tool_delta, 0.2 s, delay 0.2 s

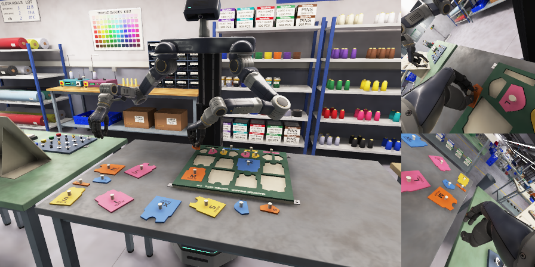R -487 391 1122, -1 100 0, -26 0 -97, 22, tips 15 28 124, 23 65 125, 6 66 125, -10 40 66, -22 39 60. L -25 437 1104, -9 100 -3, 80 5 -60, 4, tips 14 -36 124, 23 -56 125, 6 -54 125, -10 -42 59, -22 -41 53. Base. Camera 513, 0 33 94, 100 1 0

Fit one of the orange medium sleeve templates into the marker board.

R500500500500500500499t500501500i500500500m500501500r499500500l500500500 L554501504503501529496t500495498i500503499m500502499r500500500l501500501 B500500500
